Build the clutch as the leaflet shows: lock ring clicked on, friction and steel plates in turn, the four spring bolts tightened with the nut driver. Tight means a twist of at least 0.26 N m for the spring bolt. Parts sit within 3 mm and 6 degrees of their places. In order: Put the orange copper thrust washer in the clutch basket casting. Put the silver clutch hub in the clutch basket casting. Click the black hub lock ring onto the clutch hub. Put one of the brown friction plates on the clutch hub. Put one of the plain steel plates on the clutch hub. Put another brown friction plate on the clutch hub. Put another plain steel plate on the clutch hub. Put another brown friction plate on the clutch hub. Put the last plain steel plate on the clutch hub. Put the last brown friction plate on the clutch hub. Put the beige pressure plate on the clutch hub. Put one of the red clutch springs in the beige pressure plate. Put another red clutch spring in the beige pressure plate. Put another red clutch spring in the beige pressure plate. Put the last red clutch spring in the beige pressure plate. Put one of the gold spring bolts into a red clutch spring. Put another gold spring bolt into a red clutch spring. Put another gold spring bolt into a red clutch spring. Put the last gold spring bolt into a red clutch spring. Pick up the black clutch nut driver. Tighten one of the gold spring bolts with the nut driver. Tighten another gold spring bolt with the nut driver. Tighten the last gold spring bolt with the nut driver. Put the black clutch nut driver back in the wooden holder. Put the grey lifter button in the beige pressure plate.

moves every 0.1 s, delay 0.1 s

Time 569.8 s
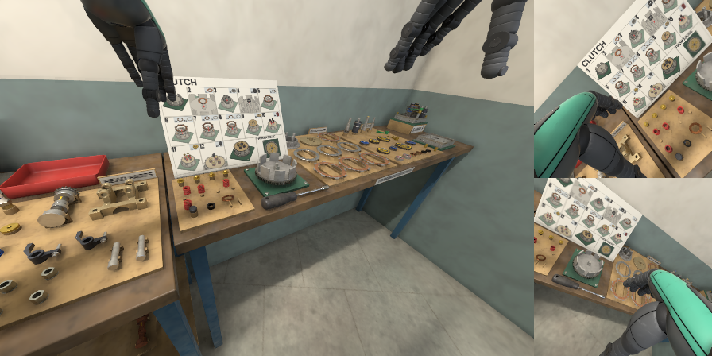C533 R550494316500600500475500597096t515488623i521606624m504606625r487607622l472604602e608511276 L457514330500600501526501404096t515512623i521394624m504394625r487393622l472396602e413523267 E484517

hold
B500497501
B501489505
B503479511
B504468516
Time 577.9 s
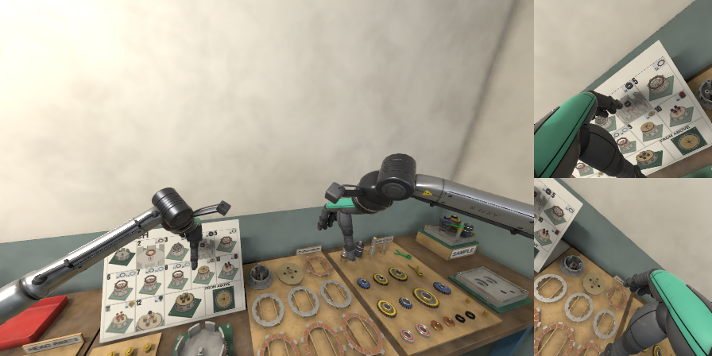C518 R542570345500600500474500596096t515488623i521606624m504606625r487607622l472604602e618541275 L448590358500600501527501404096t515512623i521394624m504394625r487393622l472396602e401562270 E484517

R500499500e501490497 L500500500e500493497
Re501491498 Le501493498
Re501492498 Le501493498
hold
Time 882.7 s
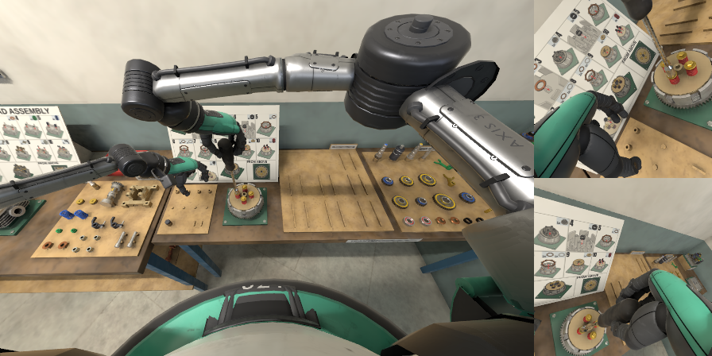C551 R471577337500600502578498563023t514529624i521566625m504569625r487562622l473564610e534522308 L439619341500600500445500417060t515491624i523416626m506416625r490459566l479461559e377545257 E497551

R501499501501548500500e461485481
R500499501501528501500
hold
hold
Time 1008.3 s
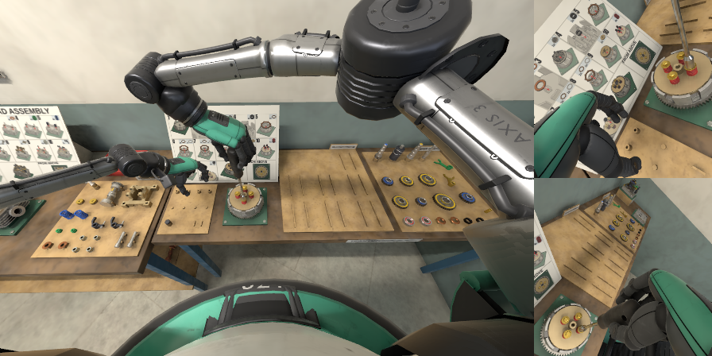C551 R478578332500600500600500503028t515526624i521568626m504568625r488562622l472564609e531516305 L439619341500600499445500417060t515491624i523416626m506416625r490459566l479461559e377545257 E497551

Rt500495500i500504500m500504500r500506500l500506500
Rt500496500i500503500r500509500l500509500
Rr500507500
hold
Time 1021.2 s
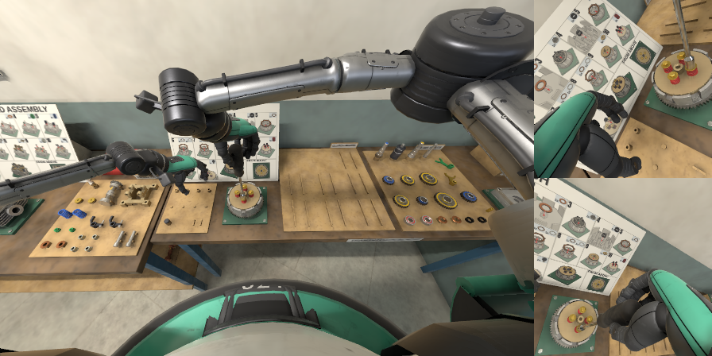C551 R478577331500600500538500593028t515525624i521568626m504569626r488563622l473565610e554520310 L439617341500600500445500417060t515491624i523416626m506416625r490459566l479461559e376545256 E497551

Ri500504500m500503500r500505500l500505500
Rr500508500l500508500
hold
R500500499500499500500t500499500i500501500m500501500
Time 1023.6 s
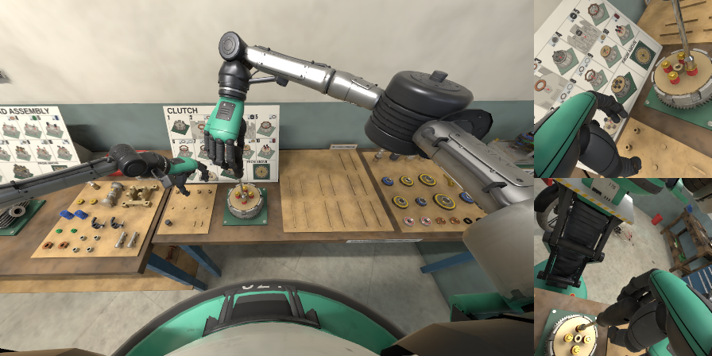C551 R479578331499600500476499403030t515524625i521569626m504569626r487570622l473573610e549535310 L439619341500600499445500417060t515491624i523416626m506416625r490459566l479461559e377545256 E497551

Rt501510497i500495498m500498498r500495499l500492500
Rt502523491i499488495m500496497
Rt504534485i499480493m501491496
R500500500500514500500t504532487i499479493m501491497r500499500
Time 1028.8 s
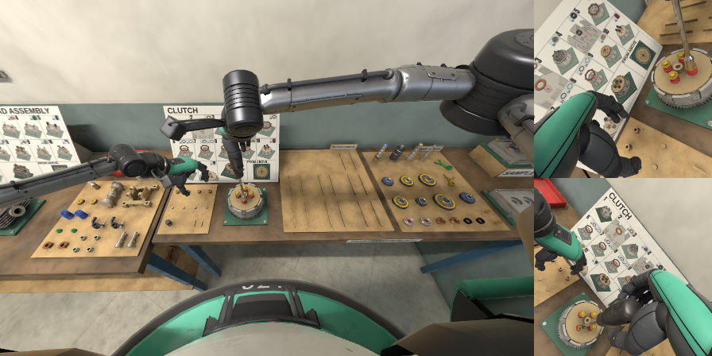C551 R478579331501600499457501590044t514517624i521577625m504577625r487577621l472579610e575524307 L439619341500600499445500417060t515491624i523416626m506416625r490459566l479461559e377545256 E497551

R500499501500451502500e520502492 L509495495505501507500t500493500i500502500m500503500e500500500
R500498500499453502500t501503500i500498500m500497500r500498500l500499500 L514492492508501512500t500498500i500501500m500502500
R500498500499454501500t501505500i500495500m500495500r500495500l500497500 L516490491509501513500t500494500i500502500m500503500
R500499500499455501500t500506500i500494500m500494500r500494500l500496500 L517490492510501513500t500502500m500500501
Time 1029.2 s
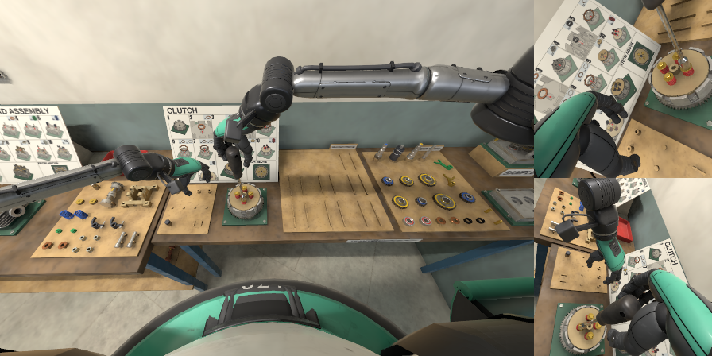C551 R479578331501600500408501539045t515517624i521577625m504577625r487577621l473580610e584525304 L442617339491599506444500417055t515487624i523417626m506418625r490459566l479461559e377545257 E497551

R500499500500468502500t500509500i500490500m500491500r500490500l500491500 L518491492510501514500m500499500
R500499500500485502500t500510500i500489500m500489500r500489500l500490500 L519491491511501515500m500499500
R500496500t500509500i500493500m500495500r500496500l500490500 L519490490511501516500
R500492499t500497500i500501500m500498500r500495500l500495499 L519489490512501516500
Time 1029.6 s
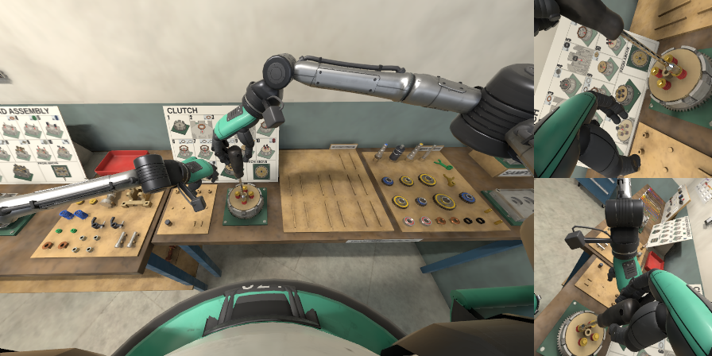C551 R479578331499600500400499495028t515525624i521569626m504567625r487567621l472571610e582531305 L449613336471593521443501418056t515488624i523417626m506418625r490459566l479461559e379548260 E497551

R500486505500495499500t501510497i499494498m500498499r500497500l500495499 L519490490511501516500
R500481513500487499500t503524492i499486495m500494497 L519491490511501516500
R499482523500478500500t504536486i499480493m501491496l500498500e476498508 L519491491511501516500
R499487530499470500500i499479493e461501511 L519491491511501515500
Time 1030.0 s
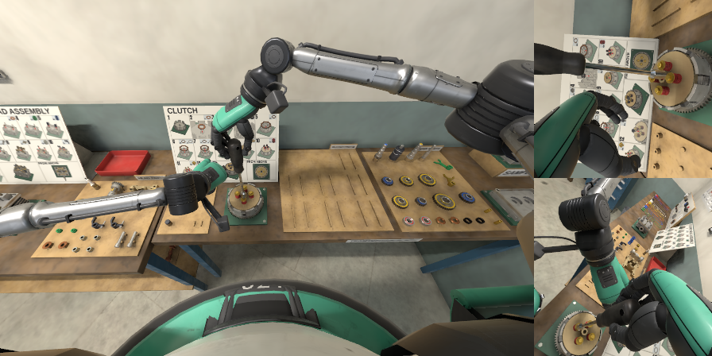C551 R479572335500600500402500481026t515526624i521568625m504566625r487562621l472563609e576530308 L457607332449577538442502419056t515489624i523417626m506418625r490459566l479461559e387557271 E497551

R499490532499466500500t503533487i499478493m501489496r500499500l500499500e450499511 L518491491511501515500
R499491531500467500500 L517491492511501515500
R499493523501475500500 L516492494510501515500
R499496510500487500500 L517491495510501515500e529508521
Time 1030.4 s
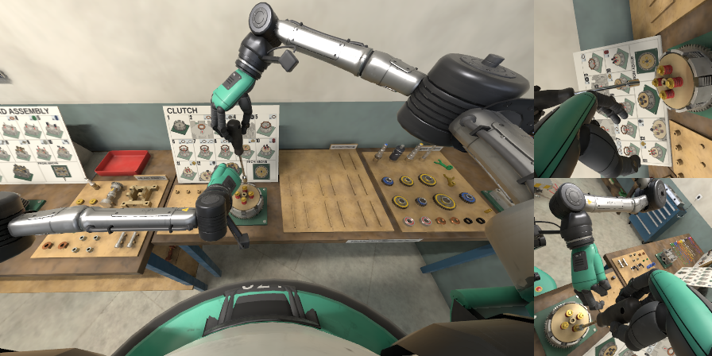C551 R478569346500600500418500443024t515528624i523568626m504566625r487561621l472563609e560530310 L464603329437560548440502420056t515489624i523417626m506418625r490459566l479461559e395561277 E497551

L521488498511501516500e533505524
L528482503512501516500
L533477511511501515500
L535472520510501514500
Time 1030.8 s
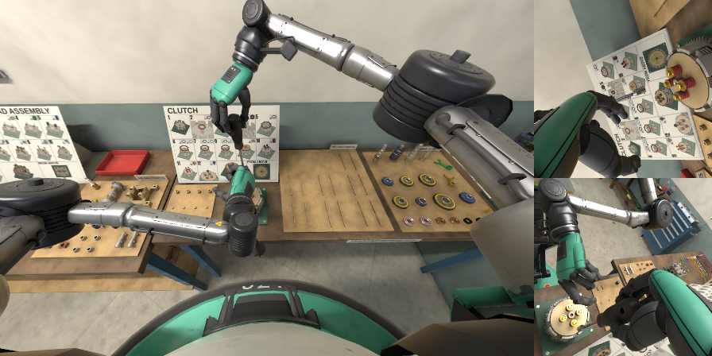C551 R478568349500600499425499434024t514528624i523568626m504566625r487561621l472562609e553529311 L472597329426536557439501421056t515489624i523417626m506418625r490459566l479461559e410564287 E497551

R500500500 L534470525510501513500
L534470526511501513500
L527476520509501511500e531486515
L514488510
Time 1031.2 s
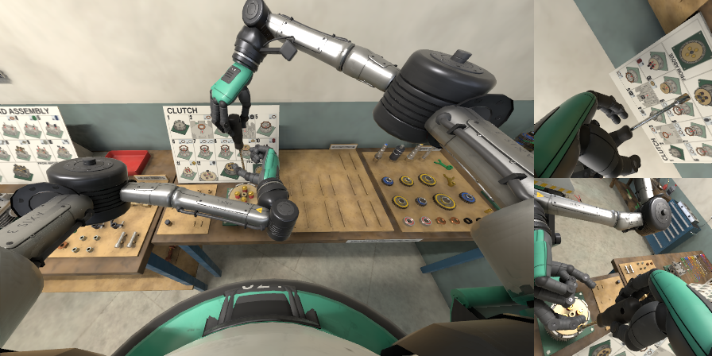C551 R478568349500600500425500434024t514528624i523568626m504566625r487561621l472562609e553529311 L487583339422511561438501421056t515489624i523417626m506418625r490459566l479461559e427561296 E497551

Rt505532487 L503497502
hold
hold
hold
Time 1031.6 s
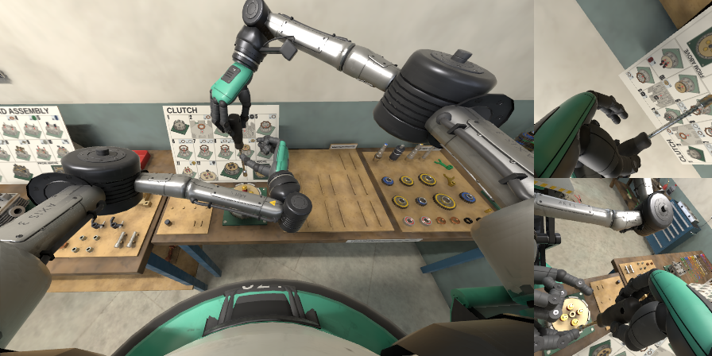C551 R478568349500600500425500434024t515528624i523568626m504566625r487561621l472562609e553529311 L490580341422505562438501421056t515489624i523417626m506418625r490459566l479461559e431559298 E497551

L494499505
L487498510
L483498513
L482498512
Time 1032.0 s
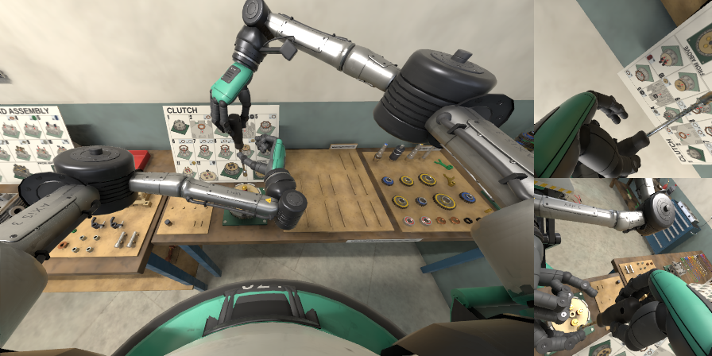C551 R478568349500600500425500434024t515528624i523568626m504566625r487561621l472562609e553529311 L487579343422505562438501422056t515489624i523417626m506418625r490459566l479461559e428558298 E497551

L482498512
L484498511
L490498507
hold
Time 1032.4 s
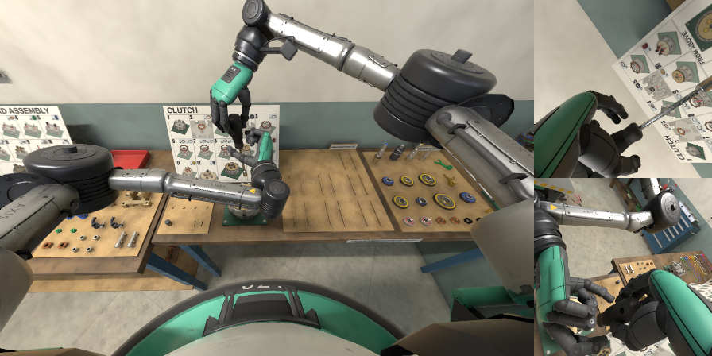C551 R478568349500600500425500434024t515528624i523568626m504566625r487561621l472562609e553529311 L480579349422505562438501422056t515489624i523417626m506418625r490459566l479461559e421556296 E497551

hold
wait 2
Lt500497500i500502500m500503500
Lt500491500i500508500m500508500
Lt500488500i500511500m500512500
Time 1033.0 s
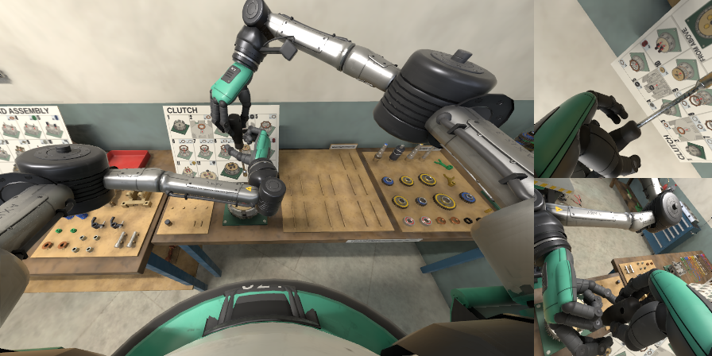C551 R478568349500600500425500434024t515528624i523568626m504566625r487561621l472562609e553529311 L479578349422505562438501422054t515488624i523418626m506419625r490459566l479461559e420555296 E497551

Lt500489500i500512500m500512500
Lt500490500i500513500m500512500
Lt500490500i500512500m500511500
Rt505532487i497477492 Lt500491500i500507500m500505500
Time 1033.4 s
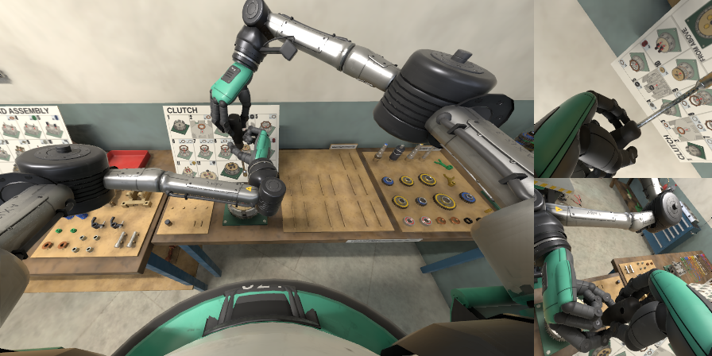C551 R478568349500600500425500434024t515528624i523568626m504566625r487561621l472562609e553529311 L479578349422505562438501422029t515476625i523431626m506432625r490459566l479461559e420555296 E497551

Lt500496500m500500499
Lt501493498i500506498m500505498
Lt502484494i499511496m499510496r500500497l501499498
Lt502477491i498514495m499514495
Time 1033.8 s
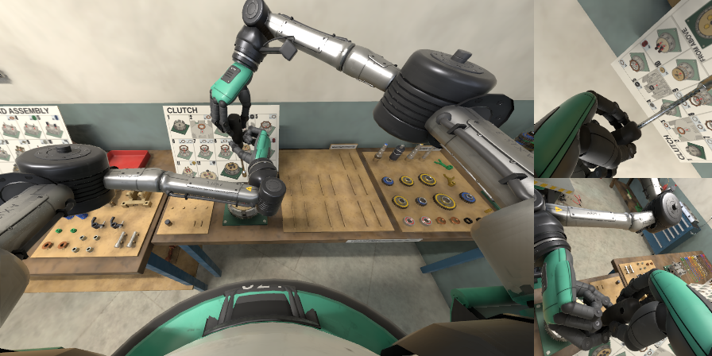C551 R478568349500600499425500434024t516528624i521568626m504566625r487561621l472562609e553529311 L479578349422505562438501422020t515471625i524437626m507435625r490459566l479461559e420555296 E497551

Lm499512495l501499497
Lt502476492i498513496m499513495r500500497l501500497
hold
Lr500500497l500500498
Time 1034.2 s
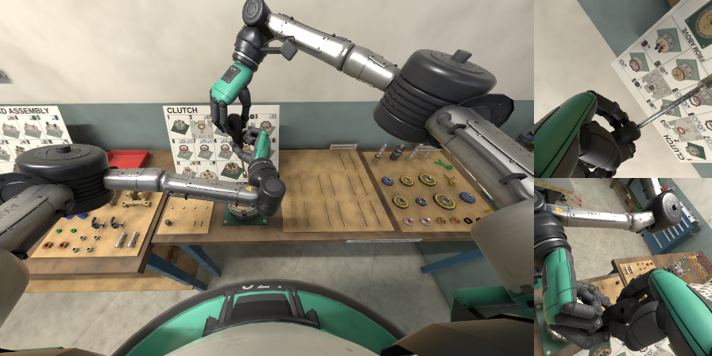C551 R478568349500600499425500434024t516528624i521568626m504566625r487561621l472562609e553529311 L479579349422505562438501422017t515470624i524438625m506437625r490459562l479460556e420555296 E497551

Lt502482494i498510497m500509496
Lt501494499i499503499m500503499r500500501l500500501
Lt500501500i500499500m500499500
Lt500501500i500499500m500499500
Rt502532487 Lt500502500i500498500m500498500
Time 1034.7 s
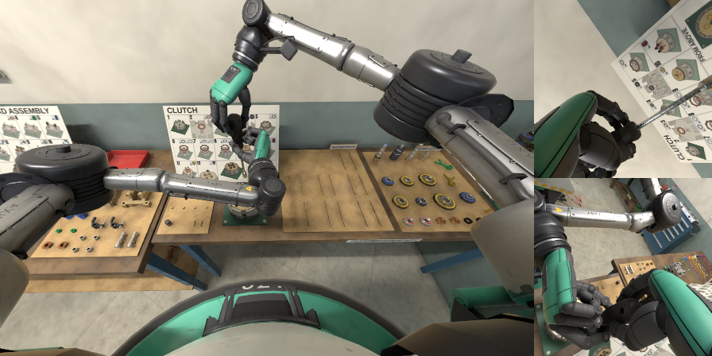C551 R478568349500600499425500434024t516528624i521568626m504566625r487561621l472562609e553529311 L479579349422505562438501422020t515471625i524437626m506436626r491460561l479460555e420555296 E497551

Lt500502500i500498500m500498500
Lt500505500i500494500m500496500r500500501
Lt500503500i500494499m500496499r500500502l500500502
Li500496499
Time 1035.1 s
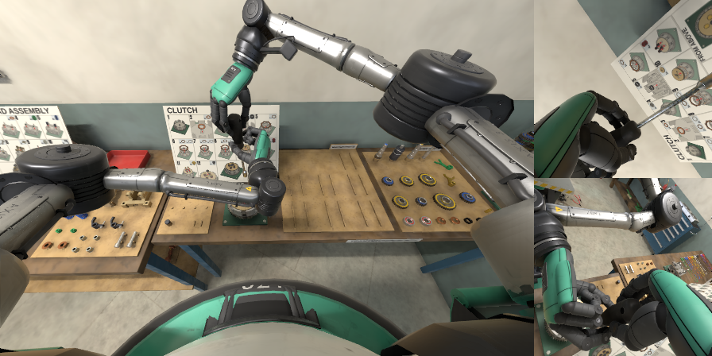C551 R478568349500600500425500434024t516528624i521568626m504566625r487561621l472562609e553529311 L479578349422505562438501422028t515475624i524432626m506432626r491460562l479461556e420555296 E497551

Li500499500m500499500r499500502
Lr499500502l500500502
L502500498i500501500
L504500496t500497500i500503500m500503500r500500502
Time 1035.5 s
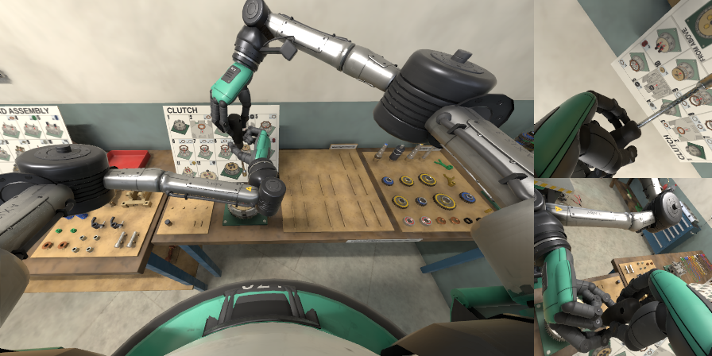C551 R478568349500600500425500434024t516528624i521568626m504566625r487561621l472562609e553529311 L479578349422505562438501422031t515476624i524430626m506430625r490460565l479461558e420556296 E497551

Lt500495500i500506500m500505500
L501499499t500495500m500505500
Lt500495500m500500499
Lt500496499i500504499m500503499
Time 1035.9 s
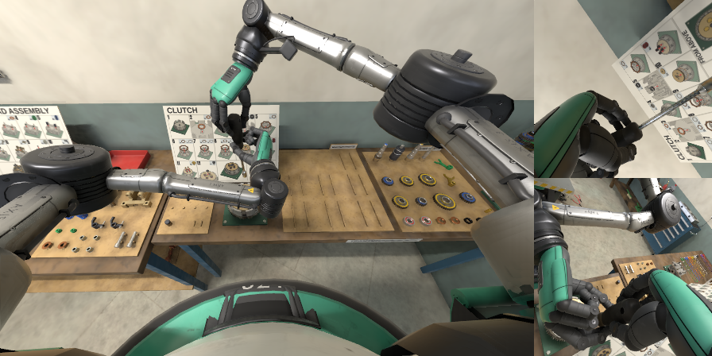C551 R478568349500600499425500434024t516528624i521568626m504566625r487561621l472562609e553529311 L480578348422505562438501422025t515473625i524434626m506433626r490460566l479461559e421556296 E497551

Lt501487496i499508497m500507497r500500498l500500498
Lt502478493i498512496m499512496r500500497
Lt502476492i498513496m499512495l501500497
Rt501532488m501488495 Lm499512495r500500497
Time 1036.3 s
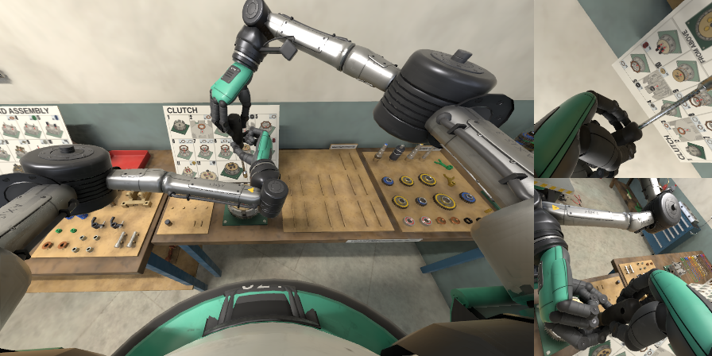C551 R478568349500600499425500434024t516528624i521568626m504566625r487561621l472562609e553529311 L480578348422506562438501422021t515471624i524435625m506433625r490460563l478461557e421556296 E497551

Lr500500497l501499498
Lm500512496l501499498
Lr500500497l500500498
Ll500500498
hold
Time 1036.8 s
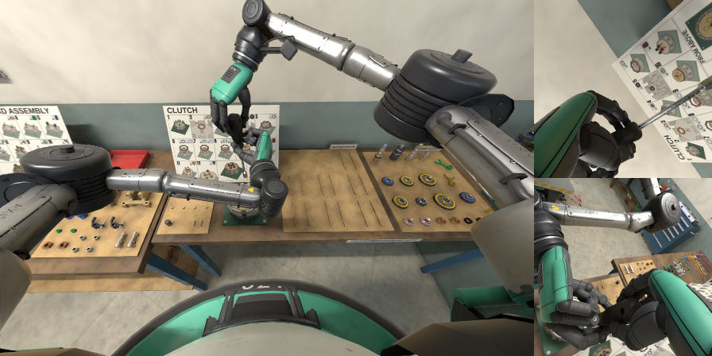C551 R478568349500600499425500434024t515528624i521568626m504566625r487561621l472562609e553529311 L480578348422506562438501422021t515471624i524435625m507434625r490460561l479460555e421556296 E497551

Li498513496r500499497l500499498
hold
L501500499
Lt502477492r500499499l500499499
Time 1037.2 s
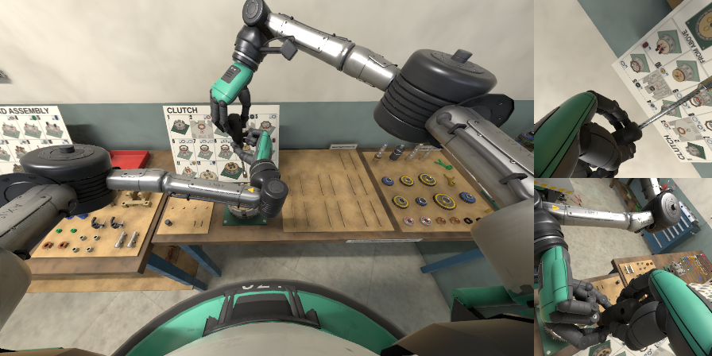C551 R478568349500600499425500434024t515528624i521568626m504566625r487561621l472562609e553529311 L480578348422505562438501422021t515471624i524435625m507434625r490459557l478459552e421556296 E497551

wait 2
Rt500517495i500488497m501494498 L500499499r499499499
Rt500501500i500499500m500499500
Rt500499500i500501500m500501500r500501500l500501500
Rt500499500i499502500m500502500r500502500l500502500
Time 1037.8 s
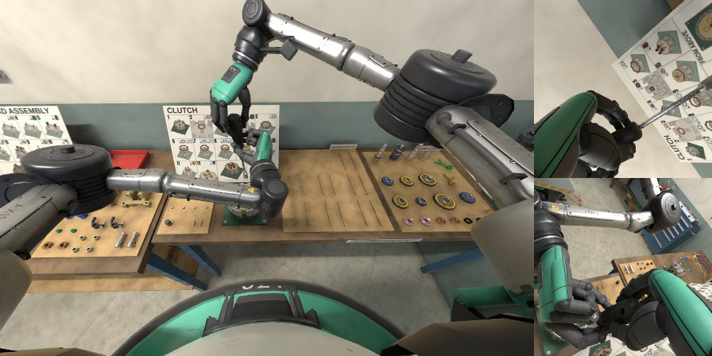C551 R478568349500600499425500434026t515527624i521568626m504566626r487561621l472562609e553529311 L480579348422506562438501422021t515470624i524435625m507434625r490458556l478458551e421556296 E497551

Rt500499500i499502500m500502500r500503500l500503500
Rt500498500i500502500m500503500r500504500l500504500
Rt499491499i500507499m500508499r500511500l500512500
Rt499491500i500509499m500509499r500512500l500513500
Rt500494500i500505499m501506499r500511500l500511500
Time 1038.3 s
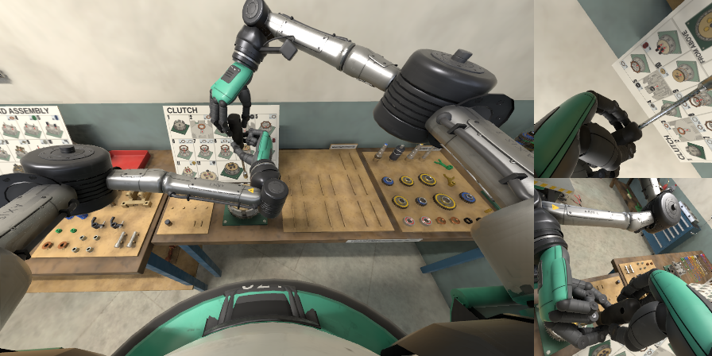C551 R478568349500600500425500434038t515521624i521575626m503573625r487569621l472571609e553529311 L480578348422506562438501422021t515471624i524435625m507434625r490458556l478458551e421556296 E497551

Ri501500500m501502500
R500492500i500498500r500502500
R500479500i500498500
R500468500
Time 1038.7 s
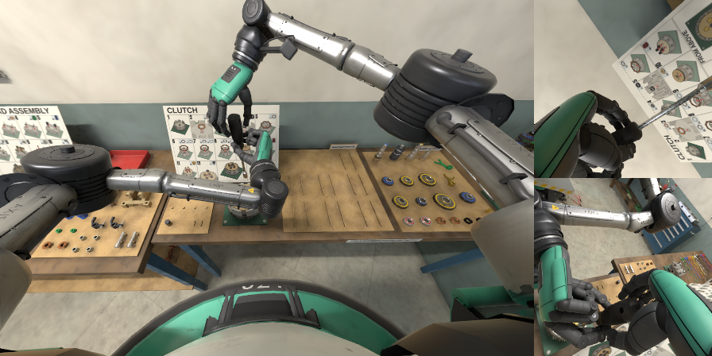C551 R478567349500600500425500434045t515517624i521577625m504577625r487577621l472579609e553529311 L480578348422505562438501422021t515471624i524435625m507434625r490458556l478458551e421556296 E497551

R500465499
R499473499 L500499496499499497500
R500487499 L499498490497497491500
L498500486495495486500e498505497
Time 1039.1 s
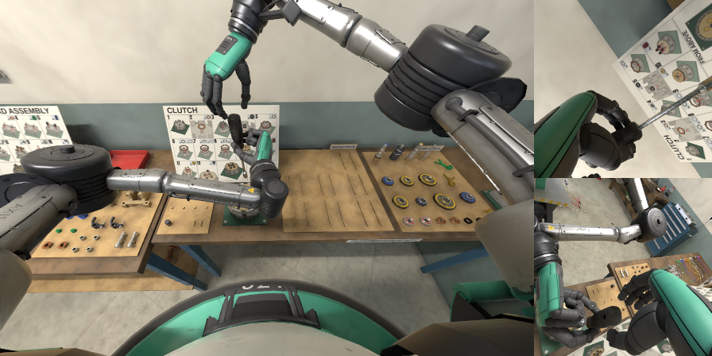C551 R478553349500600500425500434045t515517624i521576625m504577625r487577621l472579609e550523310 L480578347421509561439502421021t515471624i524435625m507434625r490458556l478458551e421557296 E497551

R500500500 L497506484495494484500
L498511482494493483500
L497513482494493483500
L497512482494493483500
